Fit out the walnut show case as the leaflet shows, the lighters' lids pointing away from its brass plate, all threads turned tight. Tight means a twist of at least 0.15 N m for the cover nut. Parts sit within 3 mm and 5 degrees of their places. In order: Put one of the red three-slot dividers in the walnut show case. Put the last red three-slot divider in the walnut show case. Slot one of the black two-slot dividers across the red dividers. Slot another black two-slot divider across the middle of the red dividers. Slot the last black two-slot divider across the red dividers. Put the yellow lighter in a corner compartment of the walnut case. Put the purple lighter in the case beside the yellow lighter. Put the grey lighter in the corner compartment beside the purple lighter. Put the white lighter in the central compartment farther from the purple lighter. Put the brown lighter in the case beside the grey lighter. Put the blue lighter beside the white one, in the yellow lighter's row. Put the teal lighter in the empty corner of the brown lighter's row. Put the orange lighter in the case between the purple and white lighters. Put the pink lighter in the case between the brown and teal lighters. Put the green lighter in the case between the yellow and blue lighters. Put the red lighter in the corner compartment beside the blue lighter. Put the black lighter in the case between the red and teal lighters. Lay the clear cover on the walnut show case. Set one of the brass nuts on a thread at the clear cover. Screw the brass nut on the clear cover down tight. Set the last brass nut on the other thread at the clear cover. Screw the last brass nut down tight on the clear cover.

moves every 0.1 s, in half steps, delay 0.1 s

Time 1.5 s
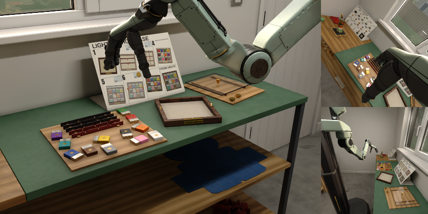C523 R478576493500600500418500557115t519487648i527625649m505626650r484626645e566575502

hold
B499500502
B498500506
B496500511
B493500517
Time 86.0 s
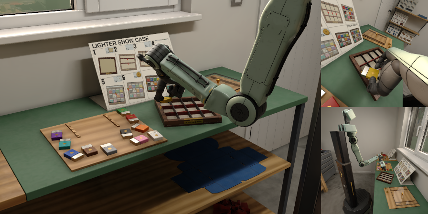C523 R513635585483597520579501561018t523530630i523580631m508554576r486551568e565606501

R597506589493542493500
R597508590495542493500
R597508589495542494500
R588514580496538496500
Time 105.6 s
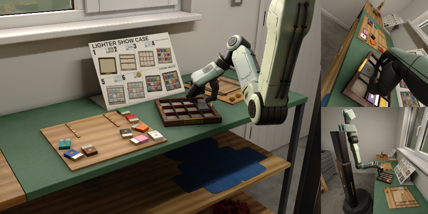C523 R548639584494598521402498481018t523530630i523580631m508553576r486551568e584608501

R520528516
R507518505
hold
hold
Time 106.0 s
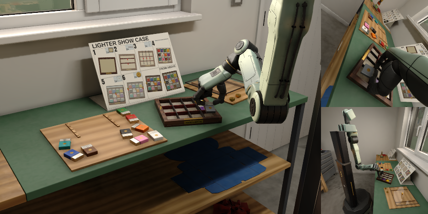C523 R550643586495597522402499482018t523530630i523580631m508553576r486551568e584608501

hold
R500514502500502498500
R498528504500504498500
R498530502
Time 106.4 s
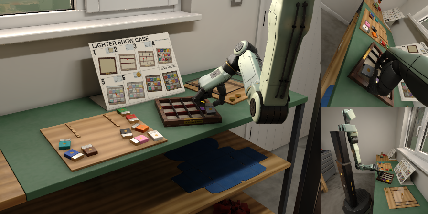C523 R550647587497597522401500484018t523530630i523580631m508553576r486551568e584608500

R500522500
R502514500
R502510500t500515494i502486494r500501500
R500506500t500505498i501495498r500501500
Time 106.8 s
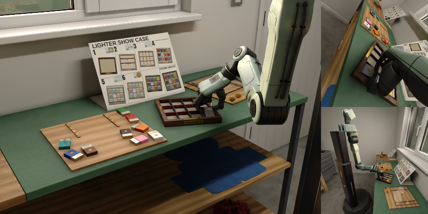C523 R551650587497597522401500484018t523530630i523580631m508553576r486551568e584608500

Rt500499500i500501500r500499500
Rr500499500
R500500500i500501500
Rt500498500i499503500m500500502r500500502
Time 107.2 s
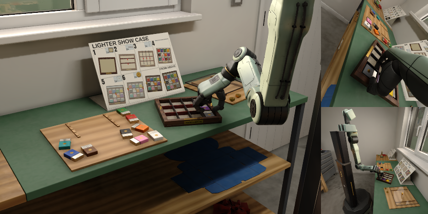C523 R550650587497597522401500484019t523529630i523581631m508553576r486551568e584609499

Rt500497499i499505499m500499507r500499506
Rt499498499m500498509r501497508
R500496500m500499509r500498508
R496470496m500500506r500499506
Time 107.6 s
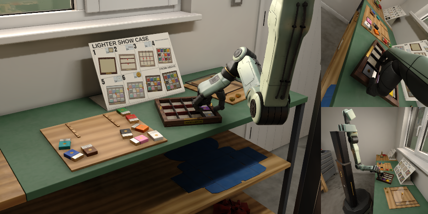C523 R550649587497597522401500484023t522526629i522586630m508552586r487548577e584609499

R484444488498498498500m500501504
R451444461492492497500
R416460437486486498500r500500501
R399478423484482498500m500500501
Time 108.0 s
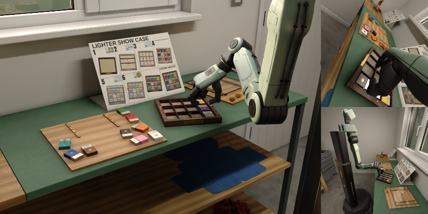C523 R540639579497598517402501478024t522526629i522586630m508552589r486548579e582608500

R394490420481480496500
R394496418481480496500
R394500420484482498500
R394508420483482496500
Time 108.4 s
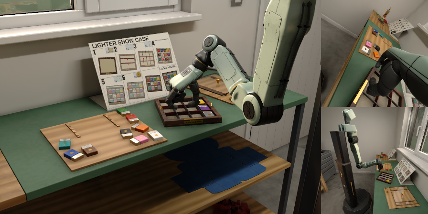C523 R517638561500600505406502465024t522526629i522586630m508552590r486548580e578608500

R396514419481482496500
R405522428484484498500
R421530441488486497500
R453536463492492499500
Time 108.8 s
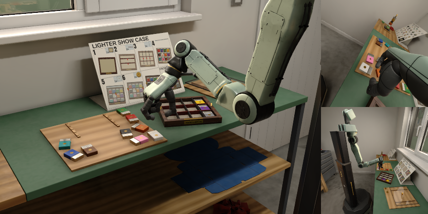C523 R496643544506600494412502452024t522526629i522586630m508552590r486548580e571607502

R482536486
R498524496
hold
hold
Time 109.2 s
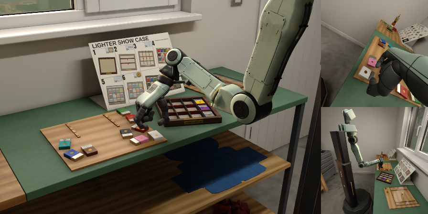C523 R495647543505600493412501452024t522526629i522586630m508552590r486548580e571607501

hold
R502506498
R504510496498500502500
R502514496
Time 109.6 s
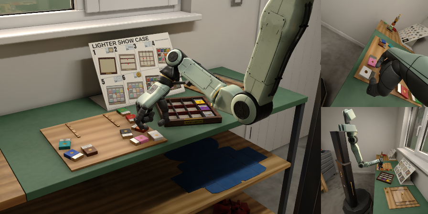C523 R495649542504600493412500452024t522526629i522586630m508552590r486548580e571607501

R500516498
R500518500
R500516500
R500512500
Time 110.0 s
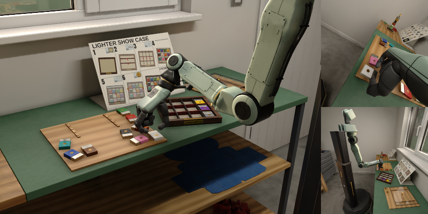C523 R495652542504600492412500452024t522526629i522586630m508552590r486548580e572608500

R500508500
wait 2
Rt500502500i500499501
Rt500505500i500495501
hold
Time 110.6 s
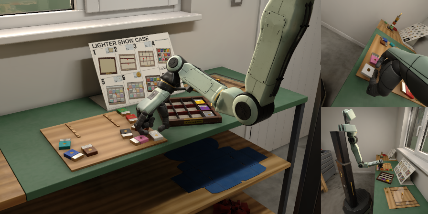C523 R495653542504600492412500452023t522527629i522586631m508552590r486548580e572608500

Ri501494500
Ri501494500
Rt501500499i501496498m500500499
Rt501508496i501490495m500500497r500501497
